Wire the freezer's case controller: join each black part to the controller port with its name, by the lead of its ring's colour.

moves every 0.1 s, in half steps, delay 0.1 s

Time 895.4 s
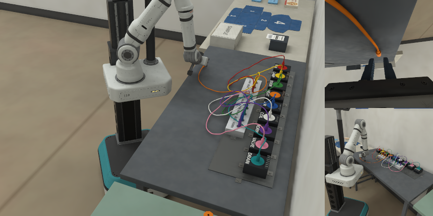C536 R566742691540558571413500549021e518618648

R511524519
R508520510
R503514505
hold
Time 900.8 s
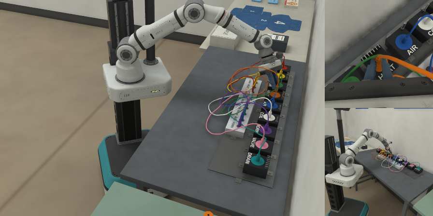C536 R644727597530581450414500449012e542644638

R499520503
R500518500
R500518500
R500522500
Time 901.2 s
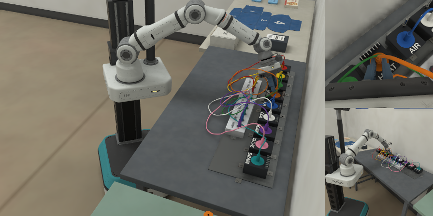C536 R644731598530581449414500449012e543645638

R500528500
R500532500
R500532500
hold
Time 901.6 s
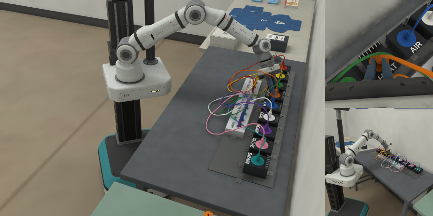C536 R644733598531580448414500449012e544646638

hold
R500520500
R500512500
R500504500
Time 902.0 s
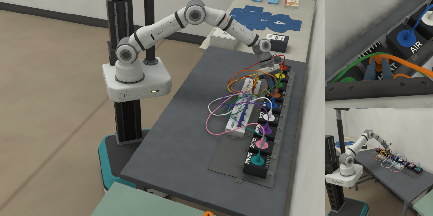C536 R644733598531580449414500449012e544646638

R500498500
R500496500
hold
hold
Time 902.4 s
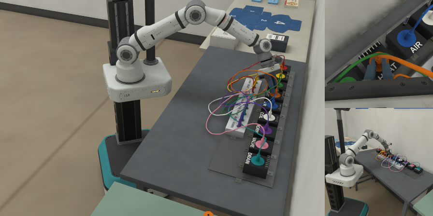C536 R644733598530581450414500449012e544646638

R500496500500500500523
hold
hold
hold
hold
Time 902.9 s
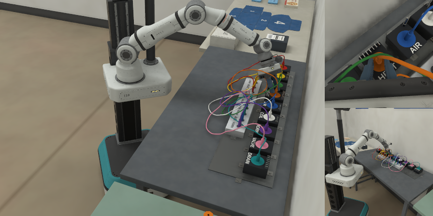C536 R644732598530581450414500449029e544646638

hold
R497498504
R495490507
R492476514
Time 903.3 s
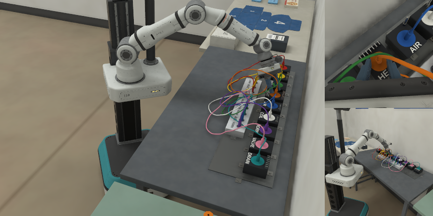C536 R644732598530581450414500449035e543646638

R487460523
R480440534
R468424542
R454418550504500503500
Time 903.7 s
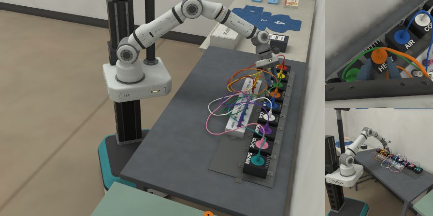C536 R641722604530581450414500449035e539640641

R438422554510500506500
R421434555514500508500
R403450553518498513500
R390460544521494514500
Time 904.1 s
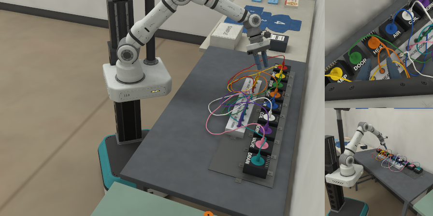C536 R626706615527586456414500448035e526625645

R382464530521488514500
R380462513518482513500
R383456498516476512500
R397456486512474509500
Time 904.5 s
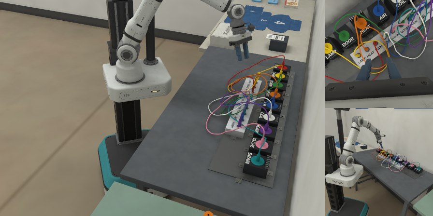C536 R601698621522593471420500440035e506611645

R414458481508474507500
R438468482504480507500
R458478486503486505500
R477488492502492504500
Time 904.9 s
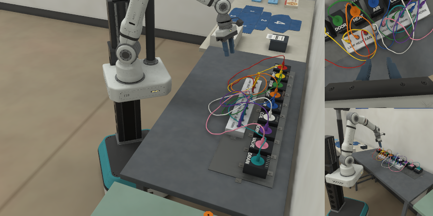C536 R585690617522595479432500427035e487604644

hold
hold
hold
hold
